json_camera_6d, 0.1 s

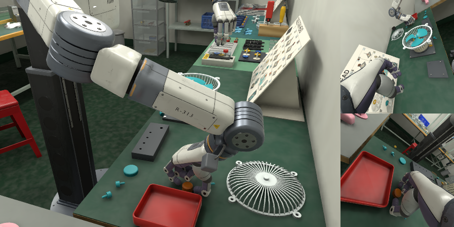R 40 174 643, 0 88 47, -84 -26 48, 20, tips 17 23 106, 17 71 107, 6 43 74, -10 40 66, -21 39 60. L 186 -280 1074, 0 88 47, -19 -47 86, 24, tips 15 -27 124, 24 -66 126, 7 -67 125, -10 -41 66, -21 -39 60. Base. Camera 459, 0 -88 -48
{"right": {"position": [0.040, 0.174, 0.643], "rotation": [-0.546, 0.395, -0.738, -0.838, -0.257, 0.482], "gripper": 0.020, "thumb": [0.017, 0.023, 0.106], "index": [0.017, 0.071, 0.107], "middle": [0.006, 0.043, 0.074], "ring": [-0.010, 0.040, 0.066], "little": [-0.021, 0.039, 0.060]}, "left": {"position": [0.186, -0.280, 1.074], "rotation": [-0.981, 0.091, -0.172, -0.195, -0.466, 0.863], "gripper": 0.024, "thumb": [0.015, -0.027, 0.124], "index": [0.024, -0.066, 0.126], "middle": [0.007, -0.067, 0.125], "ring": [-0.010, -0.041, 0.066], "little": [-0.021, -0.039, 0.060]}, "base": [0.000, 0.000, 0.000]}

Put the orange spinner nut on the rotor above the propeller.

{"right": {"position": [0.040, 0.175, 0.644], "rotation": [-0.546, 0.395, -0.738, -0.837, -0.257, 0.482], "gripper": 0.019, "thumb": [0.017, 0.025, 0.106], "index": [0.017, 0.069, 0.107], "middle": [0.006, 0.043, 0.074], "ring": [-0.010, 0.040, 0.066], "little": [-0.021, 0.039, 0.059]}, "left": {"position": [0.186, -0.280, 1.074], "rotation": [-0.981, 0.091, -0.172, -0.195, -0.466, 0.863], "gripper": 0.025, "thumb": [0.015, -0.027, 0.124], "index": [0.024, -0.066, 0.125], "middle": [0.007, -0.067, 0.125], "ring": [-0.010, -0.041, 0.065], "little": [-0.021, -0.039, 0.060]}, "base": [0.000, 0.000, -0.001]}
